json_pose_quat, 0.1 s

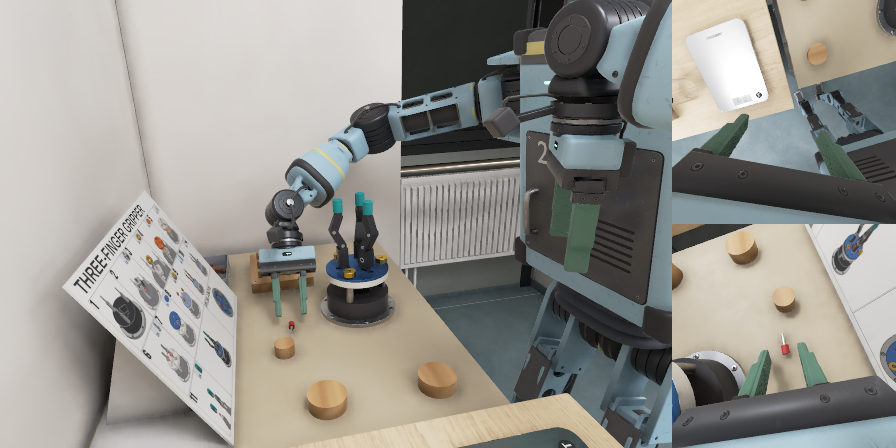R 542 -201 34, 11 58 -81, 98 -18 0, 38. L 290 194 284, 0 0 -100, -57 -82 0, 94. Base. Camera 663 553 473, -26 -91 -33, -96 29 -4
{"right": {"position": [0.542, -0.201, 0.034], "rotation": [0.198, -0.729, -0.611, -0.238], "gripper": 0.038}, "left": {"position": [0.290, 0.194, 0.284], "rotation": [0.001, -0.955, 0.297, -0.001], "gripper": 0.094}, "base": [0.000, 0.000, 0.000]}

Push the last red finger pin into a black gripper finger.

{"right": {"position": [0.544, -0.193, 0.024]}}
